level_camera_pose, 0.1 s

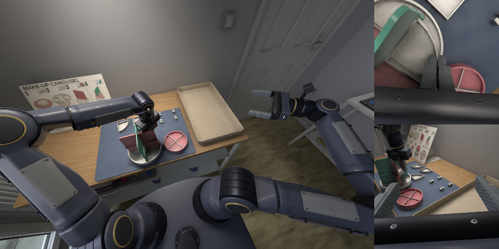R 278 365 385, -93 13 35, 34 -6 94, 110. L -193 557 369, -10 99 9, 59 -1 81, 1. Base. Camera 689, 0 81 59, 100 0 0
R569591346407513535534494594110 L452639342490599509559499581001 B500500500

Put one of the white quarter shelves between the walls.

L452639342490599510559498581024
